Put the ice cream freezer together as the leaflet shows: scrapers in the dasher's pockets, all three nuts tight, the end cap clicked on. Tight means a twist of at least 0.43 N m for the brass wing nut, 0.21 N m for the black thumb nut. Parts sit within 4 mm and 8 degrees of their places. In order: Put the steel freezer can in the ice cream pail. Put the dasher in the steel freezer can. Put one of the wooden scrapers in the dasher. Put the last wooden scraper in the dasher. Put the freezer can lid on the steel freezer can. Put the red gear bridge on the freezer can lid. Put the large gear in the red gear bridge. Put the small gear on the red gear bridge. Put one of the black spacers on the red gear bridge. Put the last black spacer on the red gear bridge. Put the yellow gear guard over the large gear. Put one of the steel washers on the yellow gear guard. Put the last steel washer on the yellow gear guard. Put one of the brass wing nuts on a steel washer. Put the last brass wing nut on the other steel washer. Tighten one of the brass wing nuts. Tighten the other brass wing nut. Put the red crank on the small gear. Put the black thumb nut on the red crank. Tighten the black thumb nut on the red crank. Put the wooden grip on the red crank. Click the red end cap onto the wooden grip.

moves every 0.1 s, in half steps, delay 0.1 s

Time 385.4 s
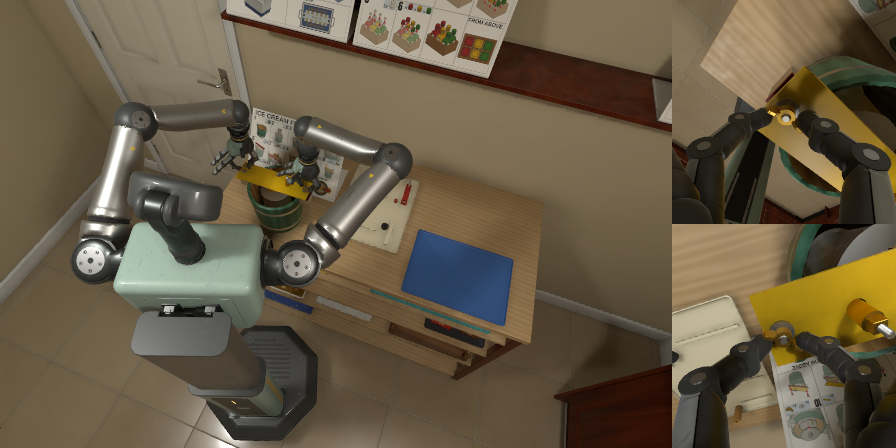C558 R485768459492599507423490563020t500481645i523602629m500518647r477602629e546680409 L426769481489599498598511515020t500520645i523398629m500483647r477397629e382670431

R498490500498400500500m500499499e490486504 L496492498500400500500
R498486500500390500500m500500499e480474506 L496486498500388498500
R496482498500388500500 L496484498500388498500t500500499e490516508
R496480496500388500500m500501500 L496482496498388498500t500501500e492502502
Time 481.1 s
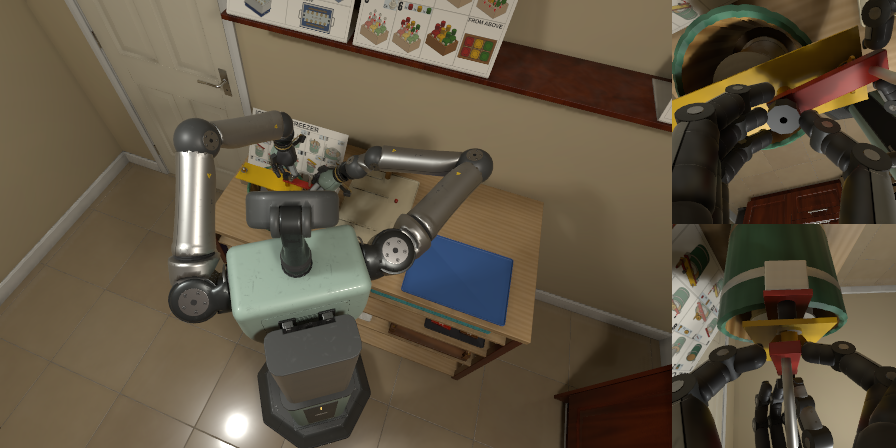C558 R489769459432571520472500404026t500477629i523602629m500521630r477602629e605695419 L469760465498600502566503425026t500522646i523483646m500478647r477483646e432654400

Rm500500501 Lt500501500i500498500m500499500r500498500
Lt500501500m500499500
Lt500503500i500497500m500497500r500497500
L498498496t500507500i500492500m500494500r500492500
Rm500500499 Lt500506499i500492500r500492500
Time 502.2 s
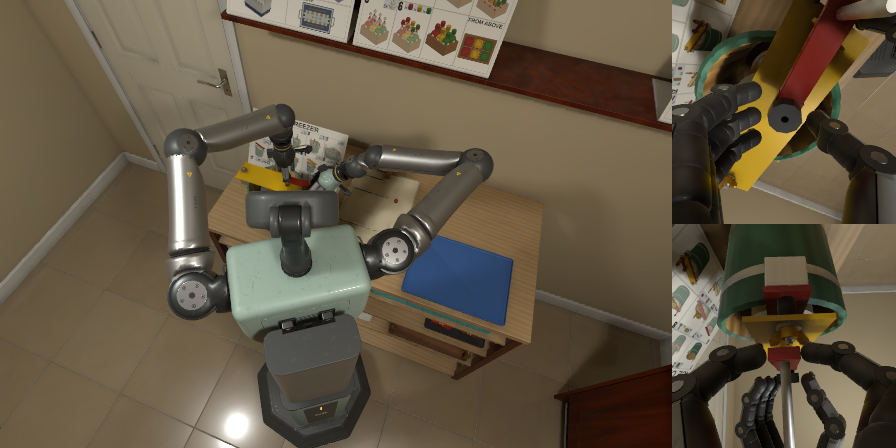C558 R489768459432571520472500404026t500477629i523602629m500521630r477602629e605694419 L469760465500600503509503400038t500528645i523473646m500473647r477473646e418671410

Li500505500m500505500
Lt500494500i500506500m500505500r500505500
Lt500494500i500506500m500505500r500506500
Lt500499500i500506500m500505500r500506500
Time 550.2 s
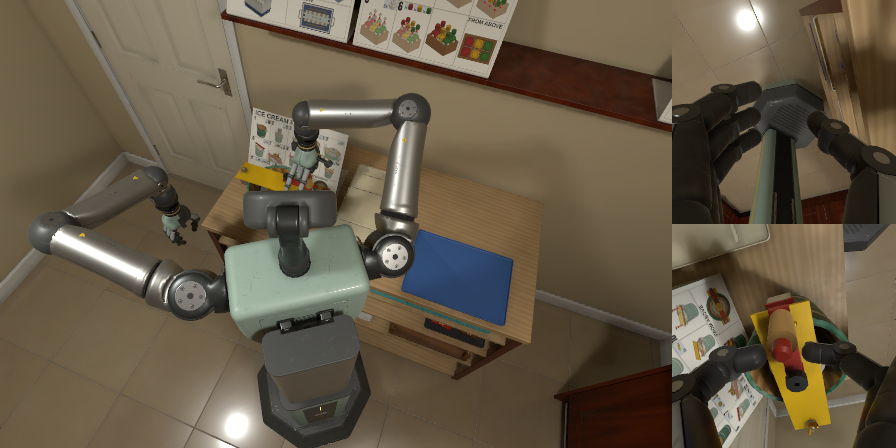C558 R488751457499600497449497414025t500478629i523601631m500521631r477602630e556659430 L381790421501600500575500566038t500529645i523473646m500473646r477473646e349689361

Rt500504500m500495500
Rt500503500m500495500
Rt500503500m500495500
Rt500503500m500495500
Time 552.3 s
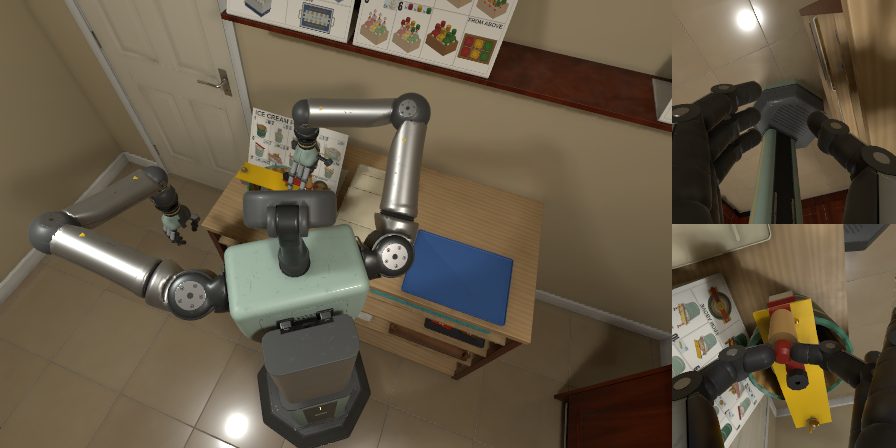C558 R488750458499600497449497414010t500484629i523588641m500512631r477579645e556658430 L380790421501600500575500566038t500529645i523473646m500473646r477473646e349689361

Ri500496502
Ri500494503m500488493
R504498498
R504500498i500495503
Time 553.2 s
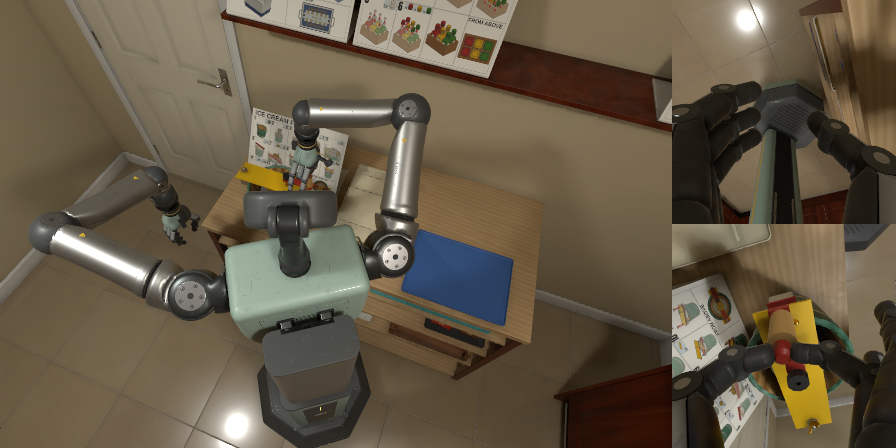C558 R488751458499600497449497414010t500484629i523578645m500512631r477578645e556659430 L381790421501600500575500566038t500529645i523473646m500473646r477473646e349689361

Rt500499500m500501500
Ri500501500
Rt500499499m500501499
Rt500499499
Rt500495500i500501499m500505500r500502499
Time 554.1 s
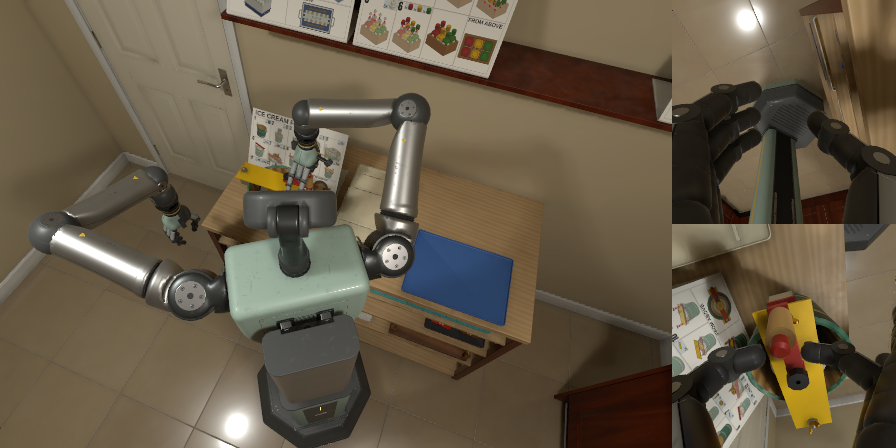C558 R488751458499600497449497414028t500476629i523594636m500521631r477591638e556659430 L381790421501600500575500566038t500529645i523473646m500473646r477473646e349689361

Ri500507494r500511492
Ri500505496r500508494
hold
Ri500503497
Ri500502498r500501499
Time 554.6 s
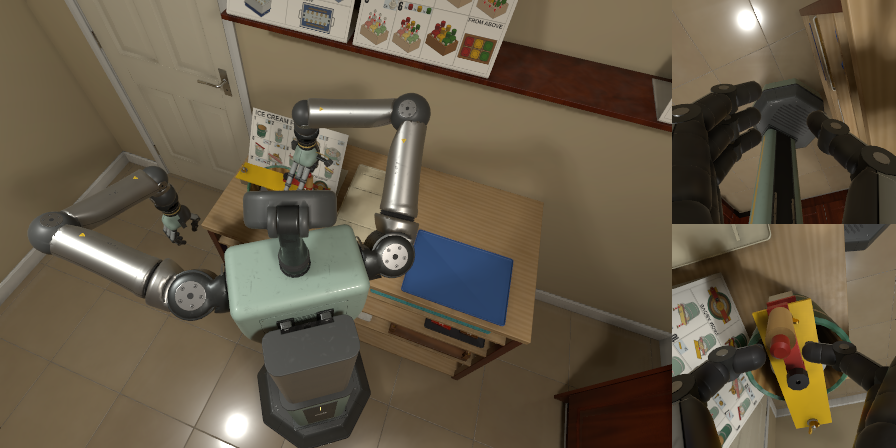C558 R488751458499600497449497414027t500477629i523601631m500521631r477601631e556659430 L381790421501600500575500566038t500529645i523473646m500473646r477473646e349689361

Rr500502498
R510486498i500503498
R522462498
R546462499i500502498
R580488505e558494481
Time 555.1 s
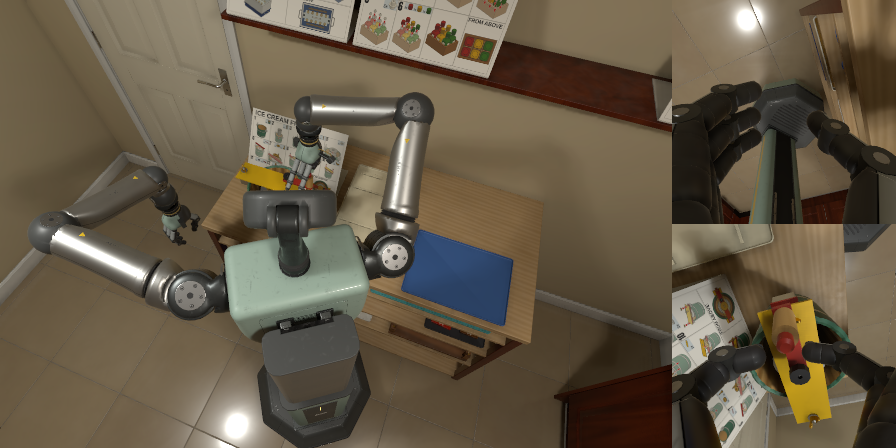C558 R493745458499600498449497414027t500477629i523603629m500521631r477601631e561656427 L380790421501600500575500566038t500529645i523473646m500473646r477473646e349689361

R598520513
R598546519502500500500
R588564521
R578570523
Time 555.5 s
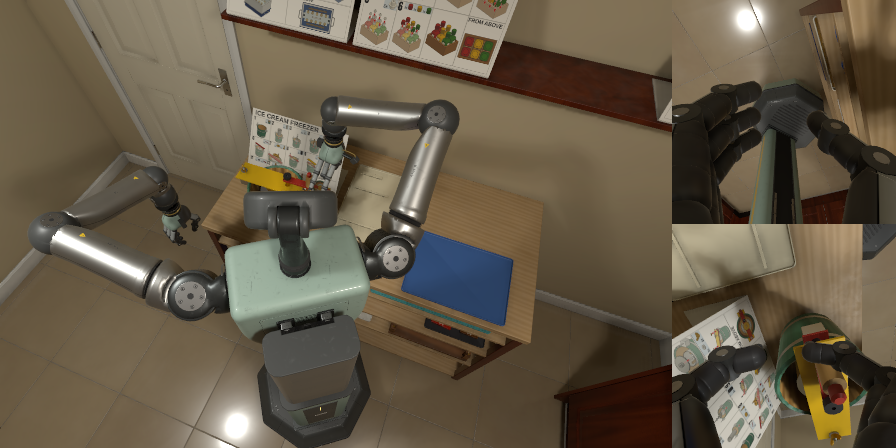C558 R513754462498600498449498414027t500477629i523603629m500521631r477601631e576662426 L381790421501600500575500566038t500529645i523473646m500473646r477473646e349689361

R574574521502500498500e538538504
R572576517e540550507
R572576515e544562509
R572580515e546570507
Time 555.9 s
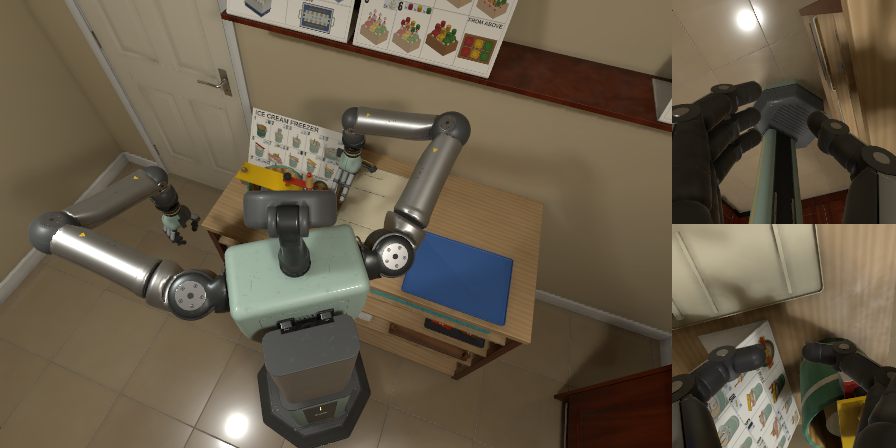C558 R527769466499600499449498414027t500477629i523603629m500521631r477601631e583669426 L381790421501600500575500566038t500529645i523473646m500473646r477473646e349689361

R570580513e544568501
R562574509502500500500e536566500
R548556505e528552498
R532534502502500498500e516530498
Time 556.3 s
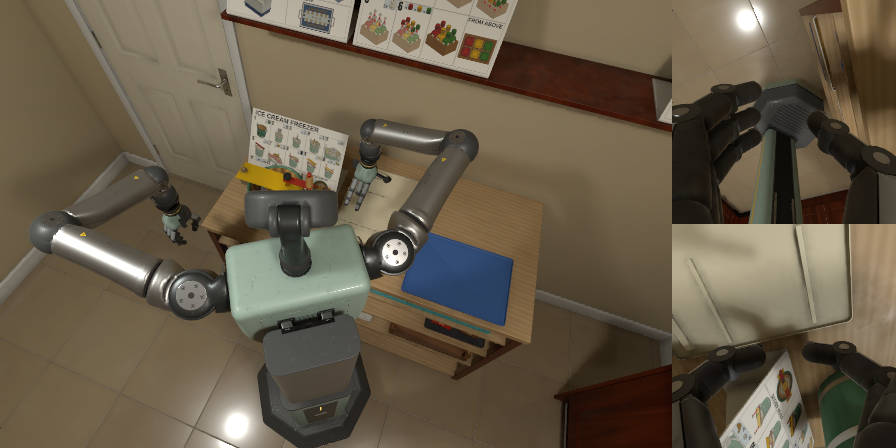C558 R543788470499600499449499414027t500477629i523603629m500521631r477601631e595687426 L381790422500600500575500566038t500529645i523473646m500473646r477473646e349689361

R514514500
hold
hold
R500498498
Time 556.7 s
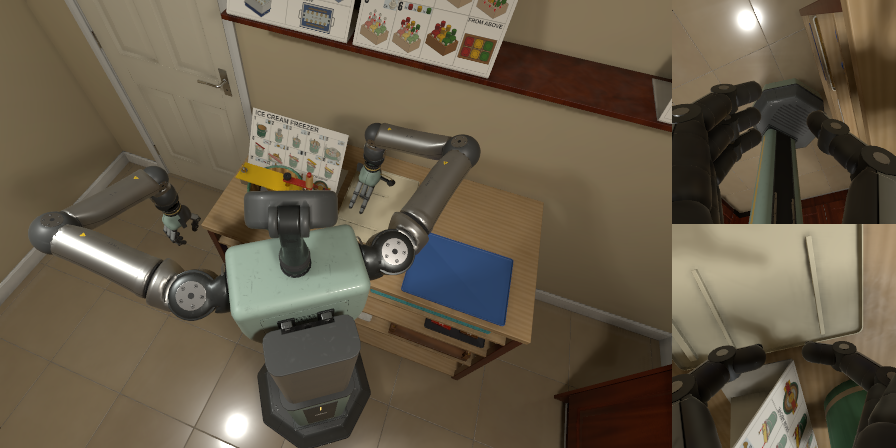C558 R544790470500600500449500414027t500477629i523603629m500521631r477601631e596688426 L381790421501600500575500566038t500529645i523473646m500473646r477473646e349689361

hold
hold
hold
R498498498
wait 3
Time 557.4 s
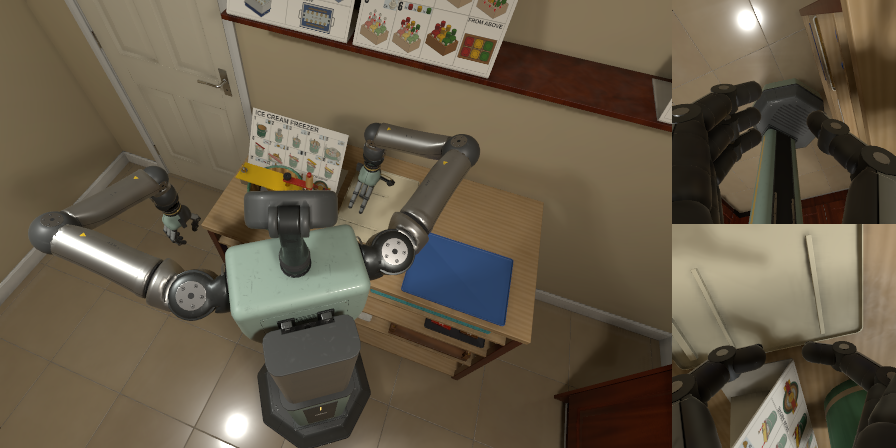C558 R544789470500600500449500414027t500477629i523603629m500521631r477601631e596688426 L381790421501600500575500566038t500529645i523473646m500473646r477473646e349689361

R480480488
R460458479
R448444471
R440434463
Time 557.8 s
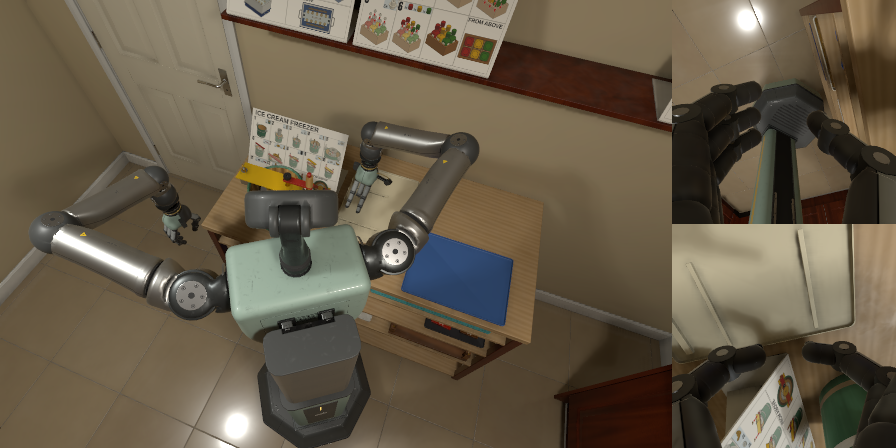C558 R538784467500600500449500414027t500477629i523603629m500521631r477601631e594685427 L381790422500600500575500566038t500529645i523473646m500473646r477473646e349689361

R436434463498500500500
R436434467e462460510
R434436471498500502500e452446507
R432438473e444442505
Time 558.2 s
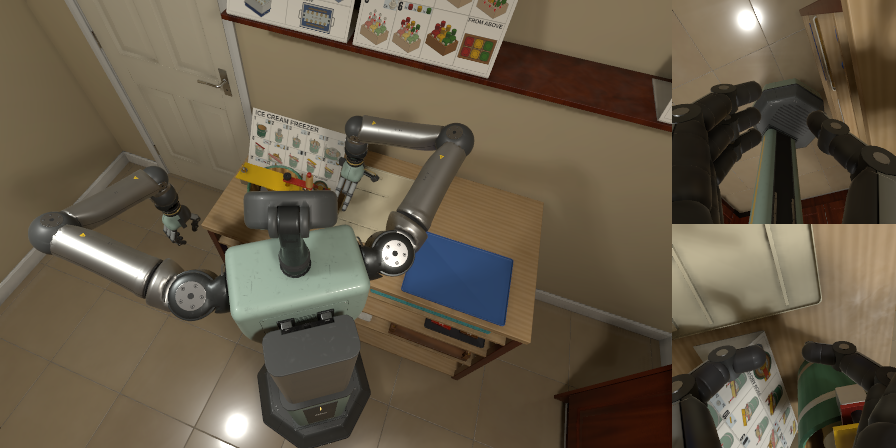C558 R524769460500600499449499414027t500477629i523603629m500521631r477601631e586675428 L381790421501600500575500566038t500529645i523473646m500473646r477473646e349689361

R428438477e442450507
R424440483498500502500e436448503
R422442489e428446501
R422444493e426458503
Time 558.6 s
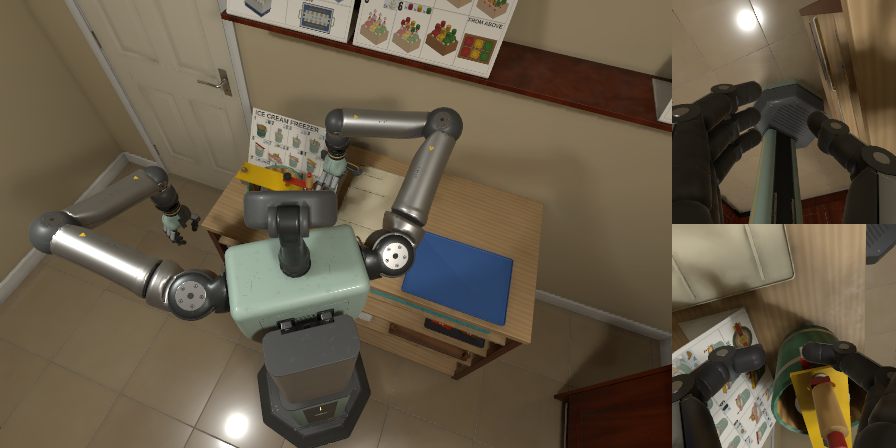C558 R507756456499600498449498414027t500477629i523603629m500521631r477601631e572663428 L381790421500600500575500566038t500529645i523473646m500473646r477473646e349689361

R424454501e428474507
R430464509498500500500e430482507
R452478511
R476490508
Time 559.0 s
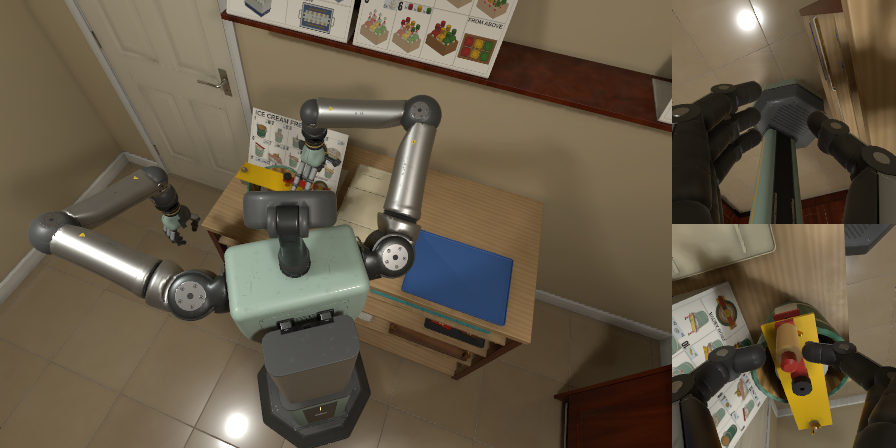C558 R491747457499600497449497414027t500477629i523603629m500521631r477601631e558658429 L380790421501600500575500566038t500529645i523473646m500473646r477473646e349689361

R494496502500500502500
hold
hold
hold
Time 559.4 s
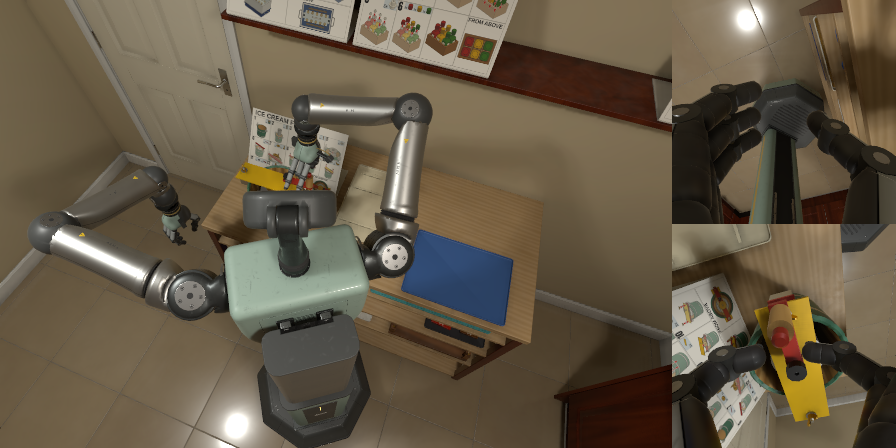C558 R489746457499600497449497414027t500477629i523603629m500521631r477601631e557658429 L381790421501600500575500566038t500529645i523473646m500473646r477473646e349689361

hold
hold
R504500500
hold
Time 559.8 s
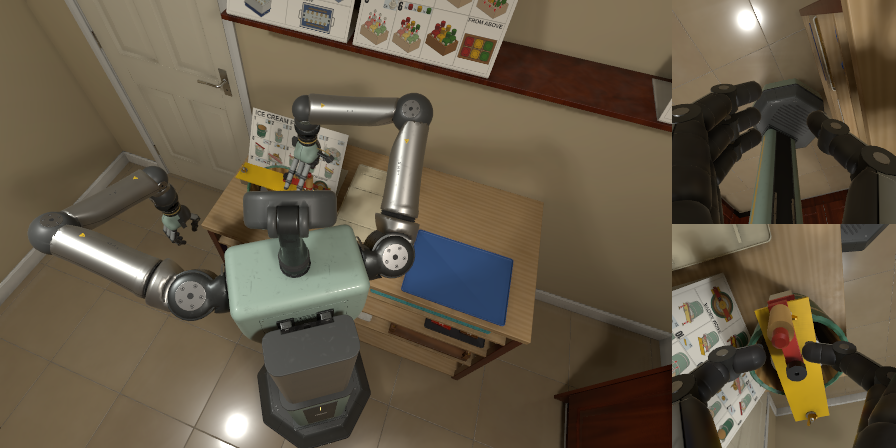C558 R489746457499600497449497414027t500477629i523603629m500521631r477601631e557658429 L380790421501600500575500566038t500529645i523473646m500473646r477473646e349689361

hold
hold
hold
R502508498
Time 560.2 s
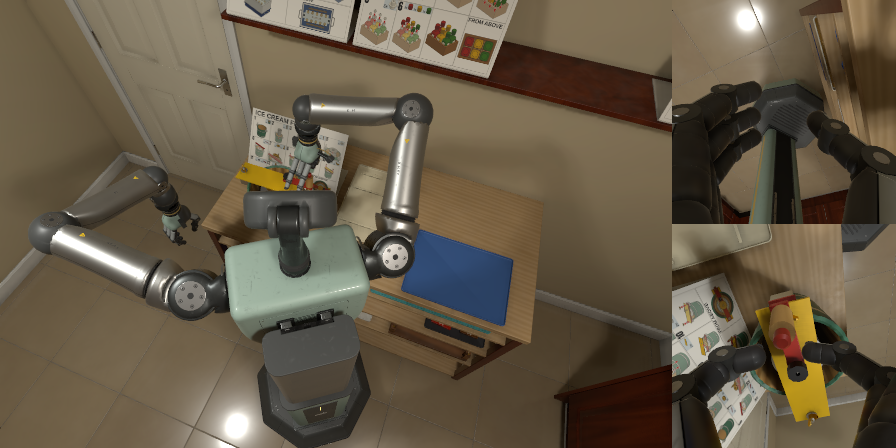C558 R489746458499600497449497414027t500477629i523603629m500521631r477601631e557658429 L381790421501600500575500566038t500529645i523473646m500473646r477473646e349689361

R502518498
R504522498
R504520498
R504512498
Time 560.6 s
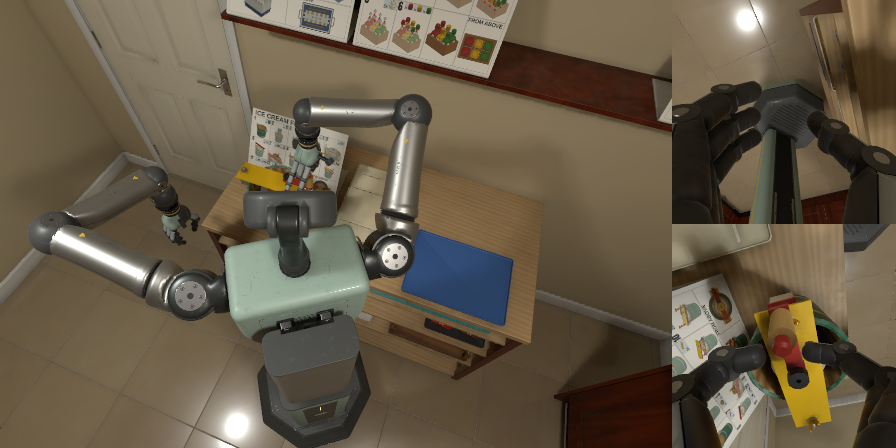C558 R489751458499600497449497414027t500477629i523603629m500521631r477601631e557660431 L381790421501600500575500566038t500529645i523473646m500473646r477473646e349689361

hold
hold
Rt500503500m500496500r500502498
Rt500505500m500495500
Rm500495500
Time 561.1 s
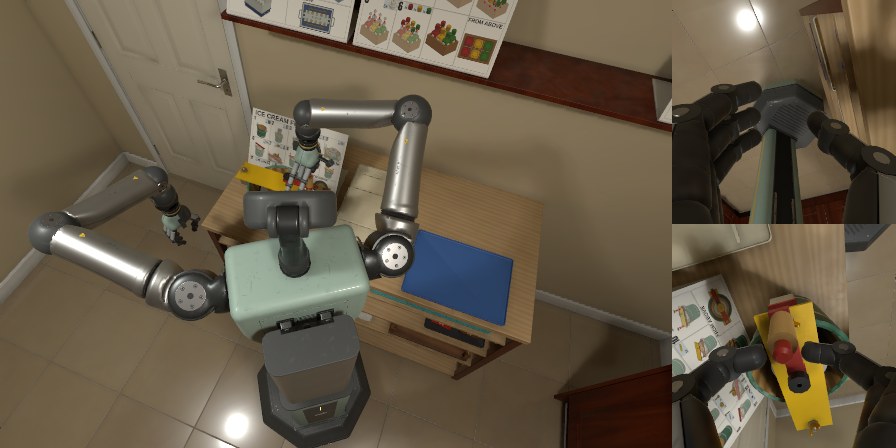C558 R489751458499600497449497414023t500479629i523603629m500519631r477600631e557661431 L381790421501600500575500566038t500529645i523473646m500473646r477473646e349689361

Rt500504500m500495500
Rt500503500m500495500
Rt500503500m500495500
Rt500503500m500495500
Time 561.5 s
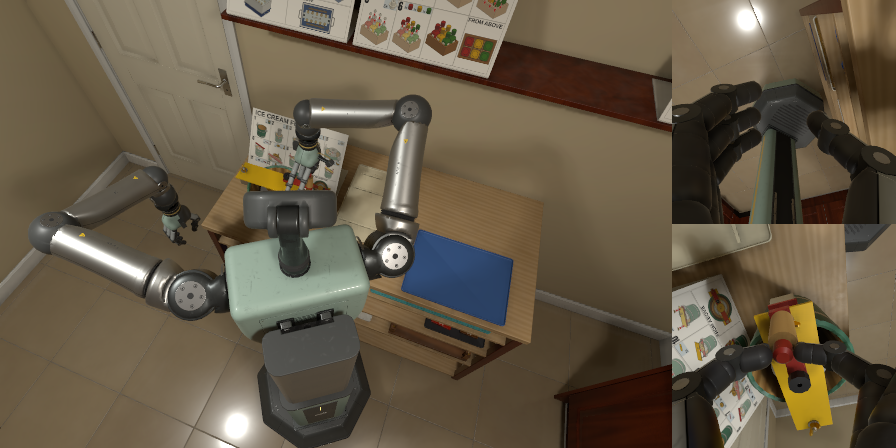C558 R489751458499600497449497414013t500482629i523603629m500513631r477600631e557661431 L381790421501600500575500566038t500529645i523473646m500473646r477473646e349689361

Rt500500499m500498498
Rt500503498i500496504m500494496r500500499
Rt500505496i500494505m500490493r500497503
Rt500506496i500494505m500489494r500494505
Rt500507496i500494505m500488494r500494505
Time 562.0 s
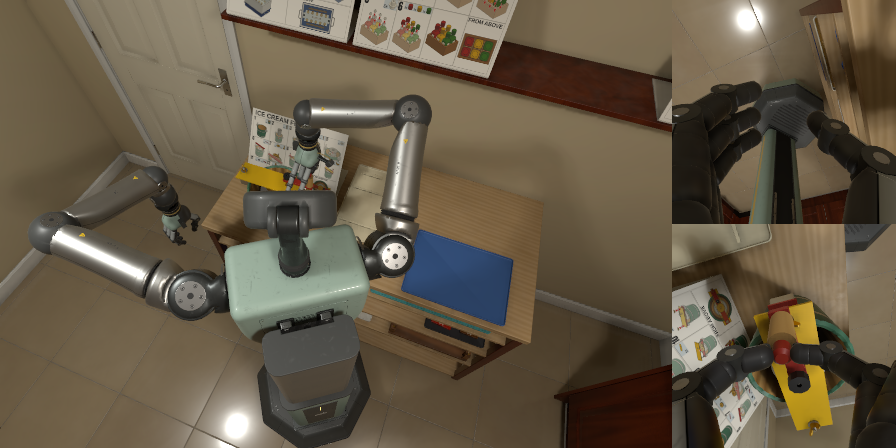C558 R489751458499600497449497414011t500483628i523598633m500512630r477597634e557661431 L381790421501600500575500566038t500529645i523473646m500473646r477473646e349689361

Rt500507497i500494505r500494505
Ri500494505r500495504
Ri500493505
Rr500498501
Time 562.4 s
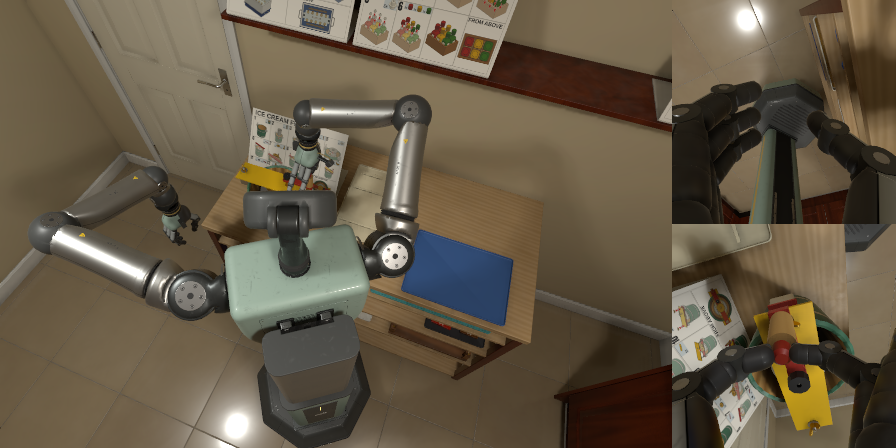C558 R489751458499600497449497414010t500483628i523592638m500511630r477590639e557661431 L381790421501600500575500566038t500529645i523473646m500473646r477473646e349689361

hold
R502496498i500498501r500498501
R500494498i500498501r500496502
R500492498
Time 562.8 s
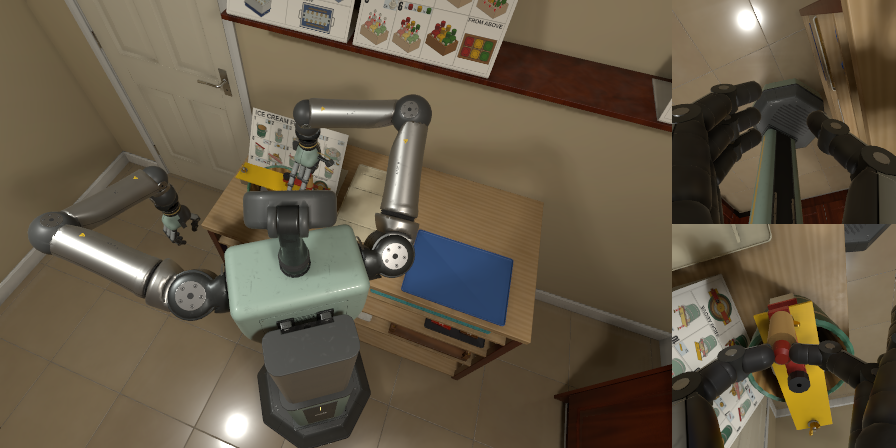C558 R489751458499600497449497414010t500484628i523588641m500511630r477588641e557661431 L381790421501600500575500566038t500529645i523473646m500473646r477473646e349689361

R500492496i500497502r500495503
Rt500508496i500496502m500488494r500495502
hold
hold
Ri500498501r500496502
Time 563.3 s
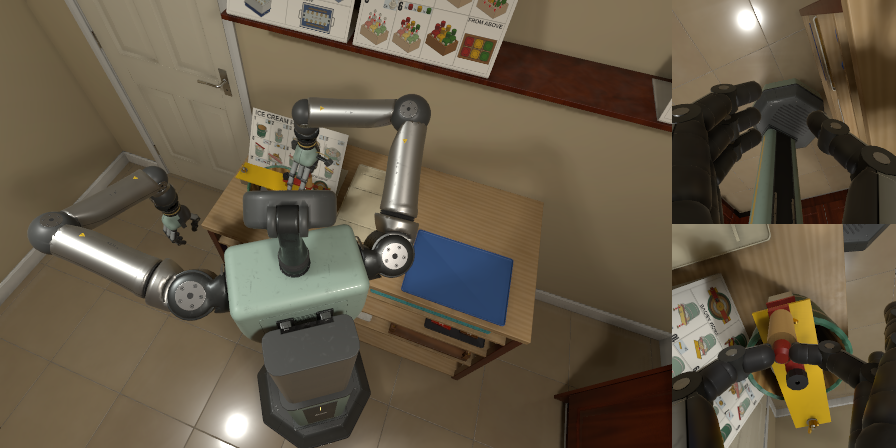C558 R488750457499600497449497414010t500484629i523583643m500511631r477581644e557660431 L380790421501600500575500566038t500529645i523473646m500473646r477473646e349689361

R504498498
Ri500497501
R504500498
R504502498
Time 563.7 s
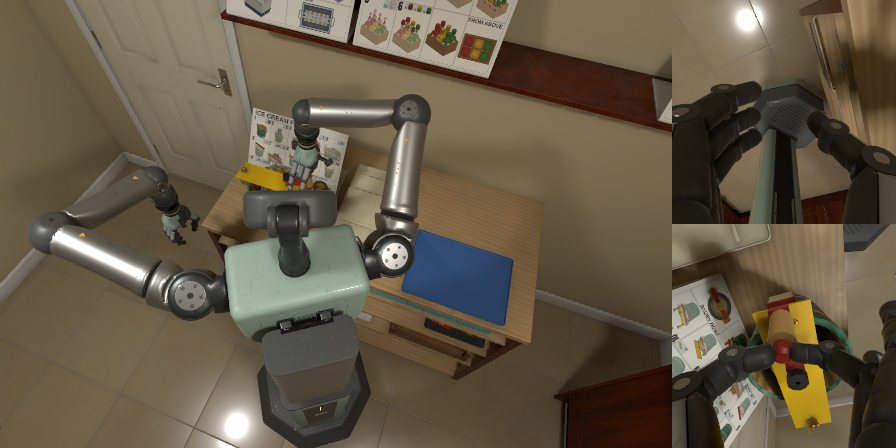C558 R488750458499600497449497414010t500484629i523580644m500511631r477577645e557660431 L381790421501600500575500566038t500529645i523473646m500473646r477473646e349689361

Ri500497501m500487493
hold
R502500498
hold
hold
R504500498
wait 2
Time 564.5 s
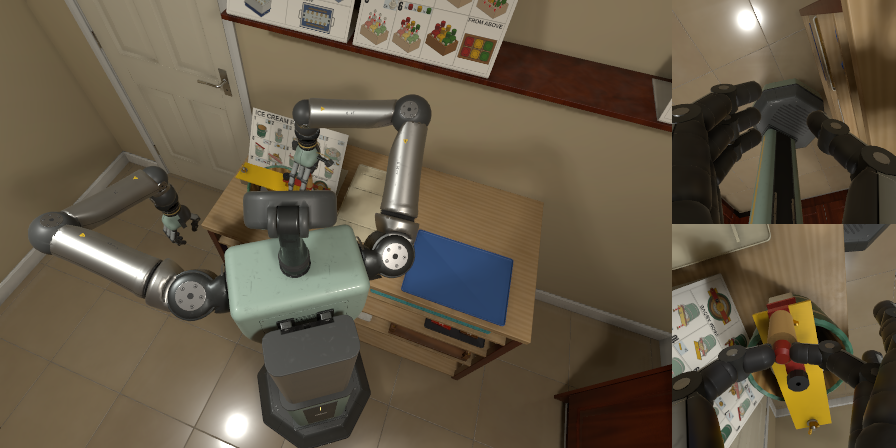C558 R489751457499600497449497414010t500484628i523578645m500511631r477577646e557661431 L381790421501600500575500566038t500529645i523473646m500473646r477473646e349689361

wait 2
Rt500506498m500490495
Rt500502499m500496498
Rt500499500m500500501
Rm500501500
Rt500499500
Rm500501499
Rt500497499m500503499
Rt500493499i500508496m500508499r500508496
Rt500491500i500514492m500510500r500514492
Rt500495501i500514492m500507500r500519488
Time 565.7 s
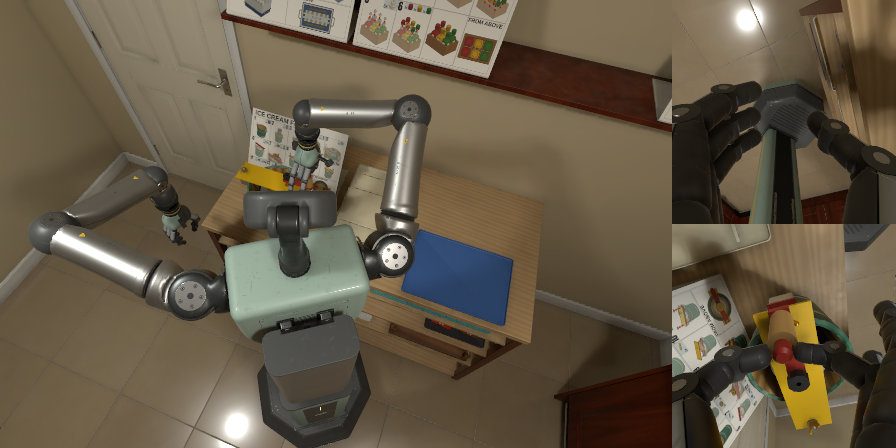C558 R489751458499600497449497414021t500479628i523581644m500518630r477581644e557661431 L381790421501600500575500566038t500529645i523473646m500473646r477473646e349689361

R502498498t500499501i500513491m500503500r500515490
Ri500510493r500512491
Ri500508495r500507494
Ri500505497r500505496
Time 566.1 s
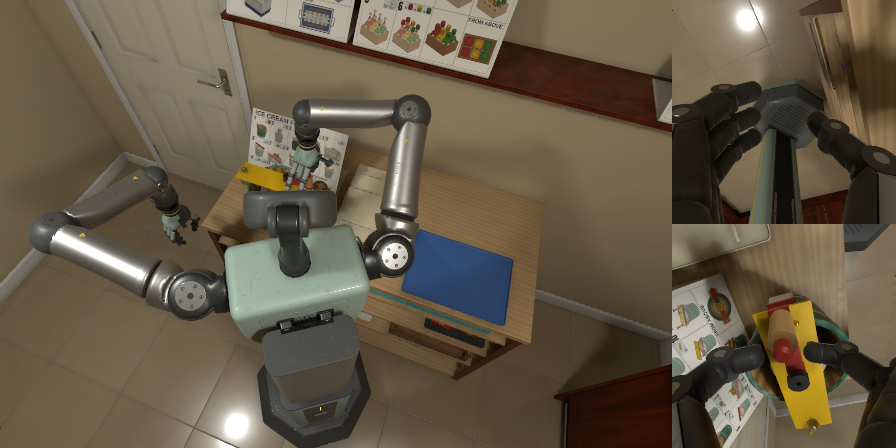C558 R489751458499600497449497414029t500476629i523596634m500523630r477598632e557661431 L381790421501600500575500566038t500529645i523473646m500473646r477473646e349689361

Ri500505496
hold
hold
R512472498i500503497
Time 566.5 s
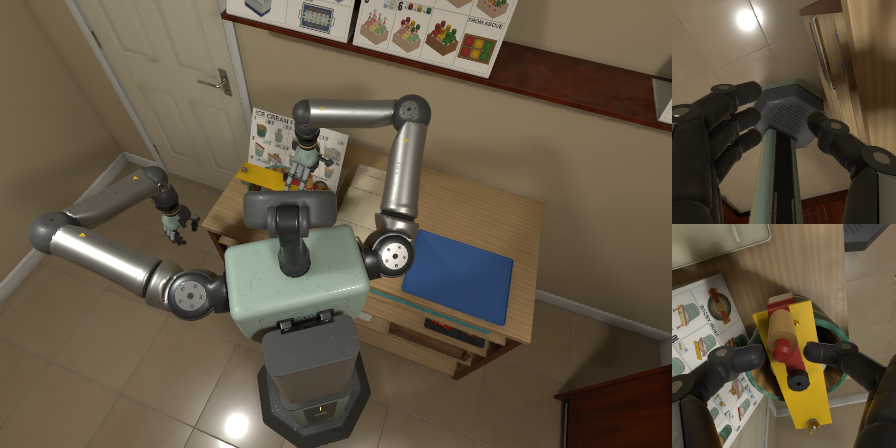C558 R489751458499600497449497414028t500476629i523600631m500522630r477602629e557661431 L381790421501600500575500566038t500529645i523473646m500473646r477473646e349689361

R528450500e514466474
R560470505502500500500e540474474
R588508511i500504497e562504485
R596540517e566526497
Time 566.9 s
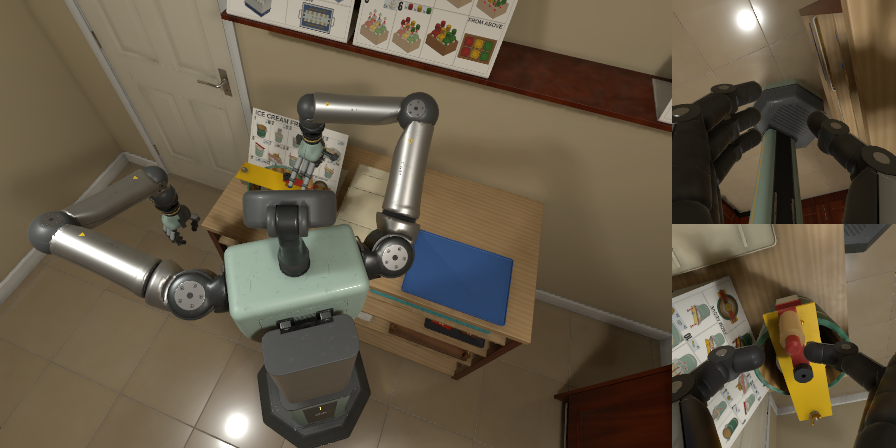C558 R497745458499600498449498414028t500476629i523600631m500522630r477602629e566657426 L380790421501600500575500566038t500529645i523473646m500473646r477473646e349689361

R590560519i500502498e558536503
R584574517502500498500e552540505
R576576513e546540503
R574576511
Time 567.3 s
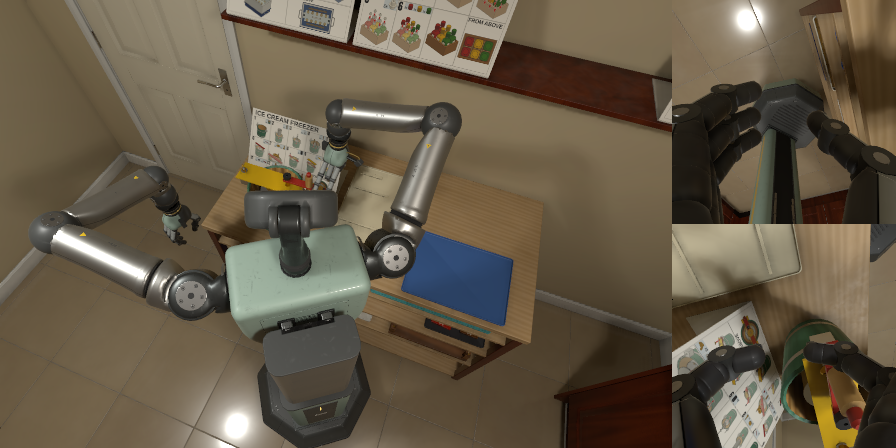C558 R517759463499600498449498414028t500476629i523603629m500522630r477602629e579665426 L381790422501600500575500566038t500529645i523473646m500473646r477473646e349689361

R574574511
R576578515502500500500e548566505
R574576517e548572503
R570574517e542570501
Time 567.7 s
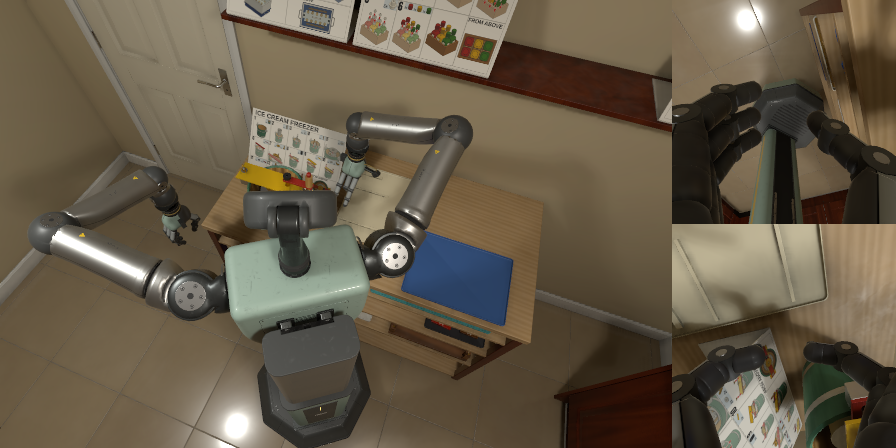C558 R533777466499600499449499414028t500476629i523603629m500522630r477602629e590679427 L381790421501600500575500566038t500529645i523473646m500473646r477473646e349689361

R560564515502500498500e532558500
R540544509
R520522504
R508506500
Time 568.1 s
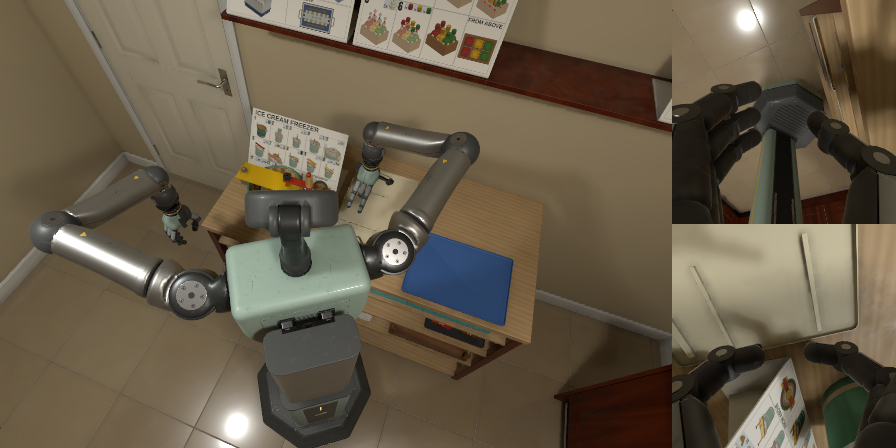C558 R544789470500600499449500414028t500476629i523603629m500522630r477602629e595687426 L381790422500600500575500566038t500529645i523473646m500473646r477473646e349689361

hold
hold
hold
hold
hold
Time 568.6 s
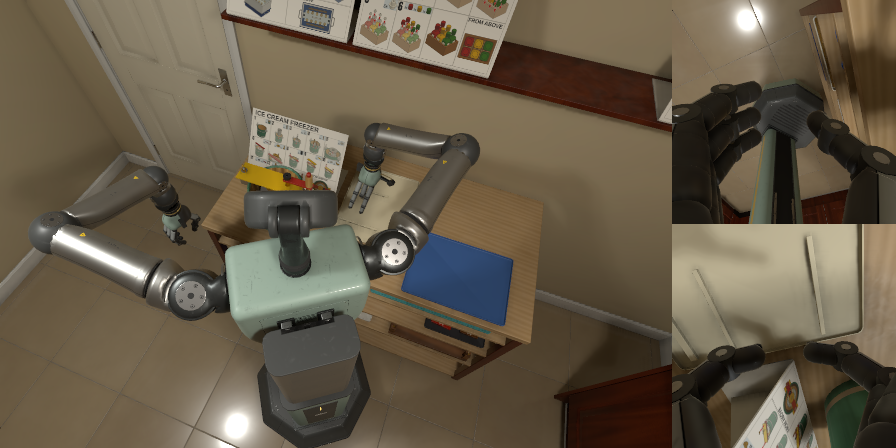C558 R544789470500600500449500414028t500476629i523603629m500522630r477602629e596687426 L381790421501600500575500566038t500529645i523473646m500473646r477473646e349689361

hold
R498498498
hold
hold
hold
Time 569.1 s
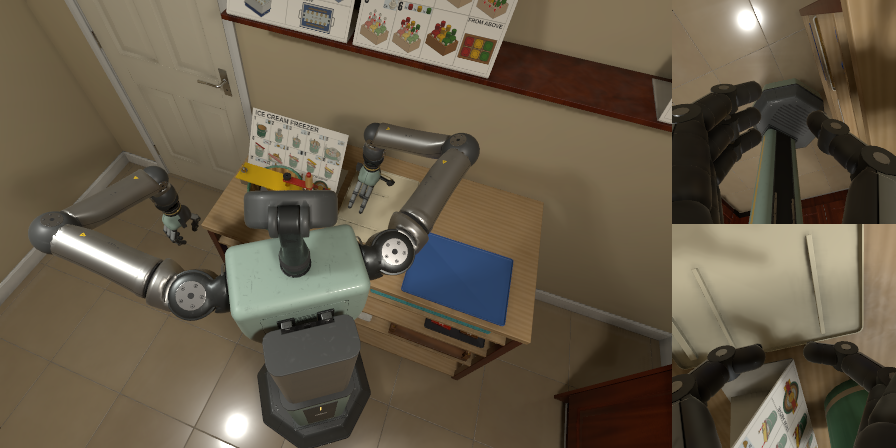C558 R544789470500600500449500414028t500476629i523603629m500522630r477602629e595687426 L381790421501600500575500566038t500529645i523473646m500473646r477473646e349689361

hold
hold
hold
hold
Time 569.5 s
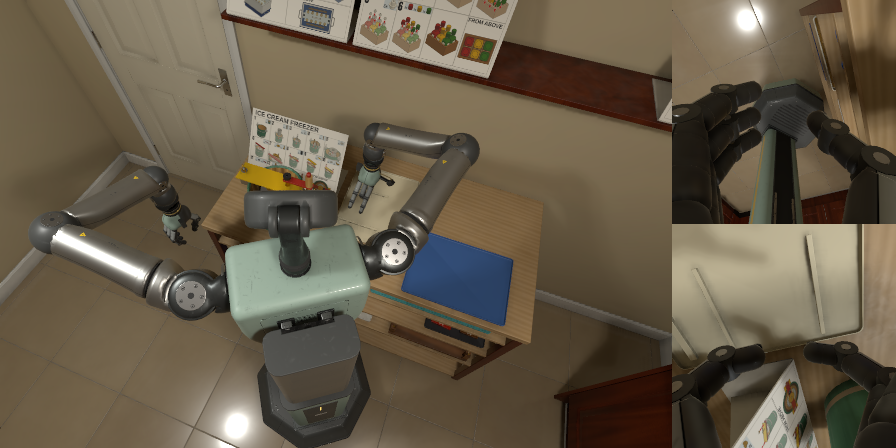C558 R544789470500600500449500414028t500476629i523603629m500522630r477602629e595687426 L381790421501600500575500566038t500529645i523473646m500473646r477473646e349689361

hold
hold
